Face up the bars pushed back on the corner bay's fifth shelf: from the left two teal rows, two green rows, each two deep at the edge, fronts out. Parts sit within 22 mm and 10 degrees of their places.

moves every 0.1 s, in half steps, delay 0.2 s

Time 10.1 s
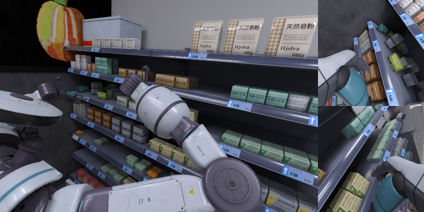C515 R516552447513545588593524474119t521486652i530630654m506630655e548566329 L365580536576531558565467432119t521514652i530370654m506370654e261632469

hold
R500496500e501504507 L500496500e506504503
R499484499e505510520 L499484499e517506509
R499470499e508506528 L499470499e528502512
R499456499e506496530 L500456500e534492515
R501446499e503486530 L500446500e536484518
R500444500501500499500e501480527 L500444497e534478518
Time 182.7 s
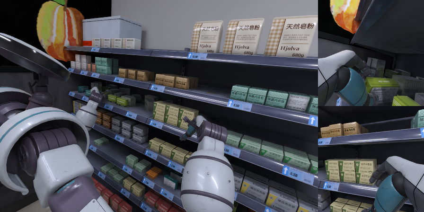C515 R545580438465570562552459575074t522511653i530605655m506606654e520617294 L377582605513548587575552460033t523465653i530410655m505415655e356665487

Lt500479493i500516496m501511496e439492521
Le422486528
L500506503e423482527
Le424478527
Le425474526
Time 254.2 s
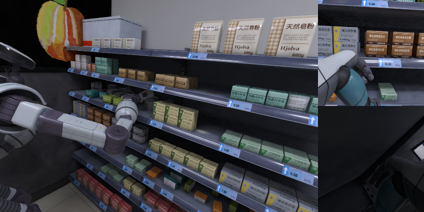C515 R499562582548513587579451464062t522516653i530599655m506599654e456598435 L314665594571570508469541414052t522478653i529407654m506406654e225685472

R553520534459510507500e504462548
R550526533457516508500
R544528532457520508500
R537524533464526508500
R532516532473532507500
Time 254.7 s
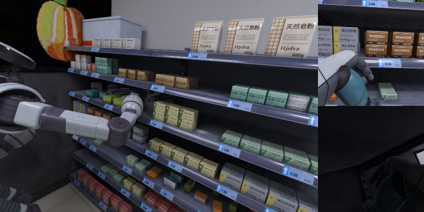C515 R513567589552540576580446473062t522517653i530599655m506599654e456591445 L314665594571570508469541414052t522478653i529407654m506406654e225685472

R527512528482532505500e481480596
R522506524491532504500e479482585
R519504516495528503500
R512502511498520504500
R508502504499512503500
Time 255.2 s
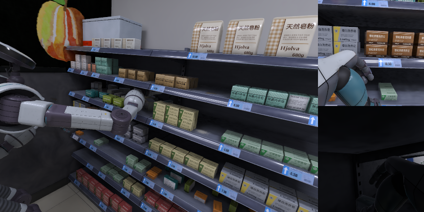C515 R521572596565556551576445465062t522517653i530599655m506599654e453586466 L314665594571570508469541414052t522478653i529407654m506406654e225685472

hold
R500500500
hold
hold
hold
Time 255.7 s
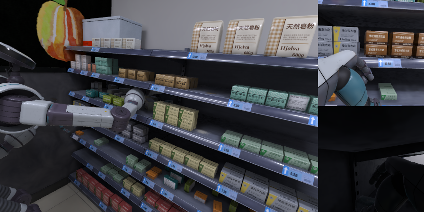C515 R523572597568558544573446458062t522516653i530599655m506599654e450585474 L314665594571570508469541414052t522478653i529407654m506406654e225685472

R506502501501506502500
R511504502502510503500
R513512501503514508500
R512518496504516512500
R512526492504518517500
R509532492504520519500
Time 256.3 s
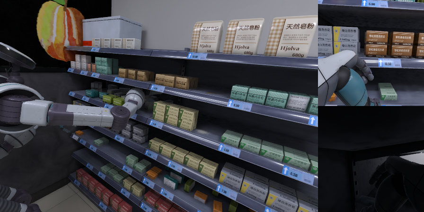C515 R525574597569559541572448454062t522517653i530599655m506599654e449585477 L314665594571570508469541414052t522478653i529407654m506406654e225685472

R507532495502518520500
R504528499501514519500
R503522501500512514500e488488528
R501516502498510508500
R499508503
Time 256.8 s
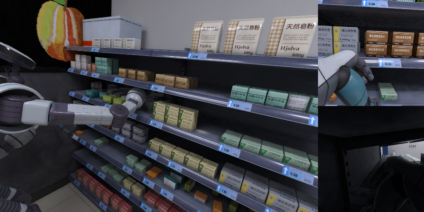C515 R527581595564569533571462441062t522516653i530599655m506599654e445585486 L314665594571570508469541414052t522478653i529407654m506406654e225685472

hold
hold
hold
Rt500503500i500497500m500497500
R500502500t500505500i500495500m500495500
R500504500i500495500
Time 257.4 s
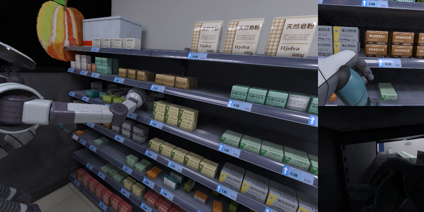C515 R527584595563571530570464438062t522517653i530599655m506599654e443584489 L314665594571570508469541414052t522478653i529407654m506406654e225684472

R500506500t500504500i500495500m500495500
R502504499t500504500i500495500m500495500
R500504500i500495500m500495500
R500502500t499504500i500495500m500495500
Rt499504500i500495500m500495500
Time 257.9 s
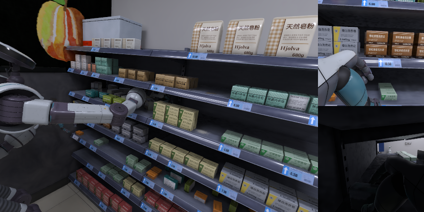C515 R527584595563571530570464439047t522523653i529591655m506591654e443584489 L314665594571570508469541414052t522478653i529407654m506406654e225684472

Rt500504500i501500500m500495500
Rt500504500i500501500m500495500
Rt500499500m500496500
Rt500499500m500495500
Rt500506499i500496499m500499499
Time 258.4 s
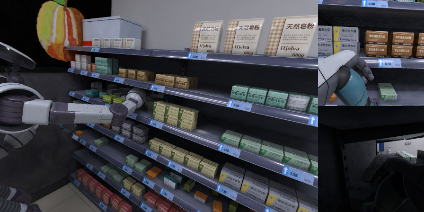C515 R527585595563571530570464439039t521527654i530589655m506584654e443585489 L314665594571570508469541414052t522478653i529407654m506406654e225684472

Rt501516497i500490498m500497498
R501496497t502520496i500489498m500496498
R500492493501500497500i500489498m500495498
R498486487498500494500t502518496i500489498m500494499
R497484485497500492500t502519495i500488497m500493498
R498484487498498494500t502521495
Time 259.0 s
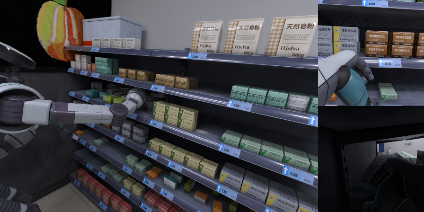C515 R527584595564571530570463439034t521529653i530586654m506582654e444585488 L314665594571570508469541414052t522478653i529407654m506406654e225685472

R498486490498498494500t503523494i500486497m501492497
R500492493t503524494
hold
hold
hold
